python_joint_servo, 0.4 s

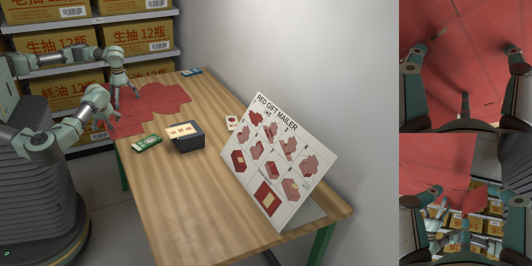R joints 84 39 -76 102 -94 82 44, 483 -53 68, -7 61 -79, -99 8 15, 94, tips 0 -55 147, 47 28 147, -47 28 147. L joints 83 35 -74 87 -141 126 20, 552 211 14, 0 0 -100, 97 24 0, 142, tips 0 83 146, 72 -41 146, -71 -41 146. Torso joints 224. Base. Camera 680 -1291 828, 15 80 -58, 98 -18 0
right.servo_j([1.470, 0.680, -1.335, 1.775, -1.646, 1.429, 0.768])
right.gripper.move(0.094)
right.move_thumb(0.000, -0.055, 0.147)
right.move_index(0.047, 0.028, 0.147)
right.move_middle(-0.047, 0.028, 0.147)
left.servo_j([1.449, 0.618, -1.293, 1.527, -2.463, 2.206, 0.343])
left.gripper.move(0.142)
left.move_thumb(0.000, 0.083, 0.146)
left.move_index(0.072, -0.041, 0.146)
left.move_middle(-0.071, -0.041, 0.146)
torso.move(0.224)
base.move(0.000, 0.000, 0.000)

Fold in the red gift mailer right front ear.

right.servo_j([1.306, 0.716, -1.254, 1.809, -1.579, 1.275, 1.025])
right.gripper.move(0.106)
right.move_thumb(0.000, -0.062, 0.147)
right.move_index(0.053, 0.031, 0.147)
right.move_middle(-0.053, 0.031, 0.147)
left.servo_j([1.404, 0.627, -1.284, 1.552, -2.477, 2.174, 0.373])
left.gripper.move(0.134)
left.move_thumb(0.000, 0.080, 0.148)
left.move_index(0.067, -0.043, 0.147)
left.move_middle(-0.070, -0.042, 0.147)
